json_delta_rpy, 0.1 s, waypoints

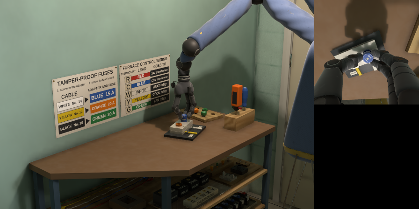R 758 86 83, 0 0 -100, -12 -99 0, 20, tips 0 -21 176, 15 21 178, -15 22 178. Camera -669 1781 808, 66 -69 -29, -73 -69 -1

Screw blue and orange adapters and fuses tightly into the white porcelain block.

{"arm": {"position": {"x": 1.5, "y": 1.5, "z": 0.0}, "rotation": {"roll": 0.0, "pitch": 0.1, "yaw": -25.6}, "grip": 0.03, "thumb": {"thumb_x": 0.0, "thumb_y": 15.6, "thumb_z": -5.8}, "index": {"index_x": 0.0, "index_y": -13.5, "index_z": -4.6}, "middle": {"middle_x": 0.0, "middle_y": -13.9, "middle_z": -4.3}}}
